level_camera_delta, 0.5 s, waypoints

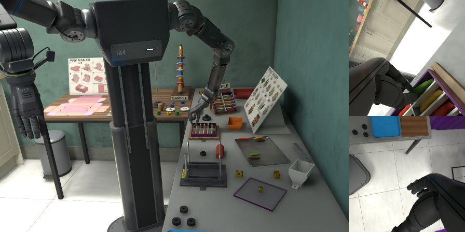R -377 270 711, -37 71 60, 37 71 -60, 81, tips 13 -10 103, 18 89 104, 3 90 105, -11 90 102, -24 88 86. L 74 669 1520, -4 96 -27, 99 0 -13, 0, tips 13 -30 105, 13 -49 106, 6 -37 58, -8 -35 52, -18 -33 47. Base. Camera 716, -2 37 93, 100 6 0

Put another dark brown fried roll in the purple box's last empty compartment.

R500500500 L500500500500500500509t501506500i499494500m500500501r500501501l500500501
